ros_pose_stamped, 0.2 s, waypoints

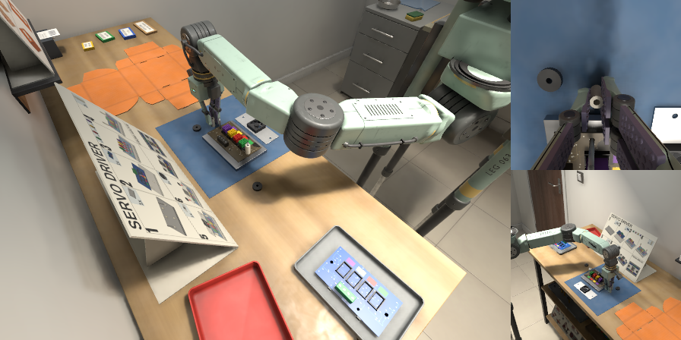R 598 -487 32, 0 0 -100, -100 -7 0, 11. Base. Camera 870 101 564, -38 -50 -78, -80 60 1
pose: {position: {x: 0.5983, y: -0.4865, z: 0.0321}, orientation: {x: 0.733, y: -0.680, z: 0.001, w: 0.001}}
gripper: {position: 0.0109}
base: {forward: 0.0000, left: 0.0000, turn_left: 0.000}

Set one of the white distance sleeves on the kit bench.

pose: {position: {x: 0.5985, y: -0.4860, z: 0.0311}, orientation: {x: 0.738, y: -0.675, z: -0.002, w: 0.002}}
gripper: {position: 0.0260}
base: {forward: -0.0003, left: -0.0002, turn_left: 0.000}
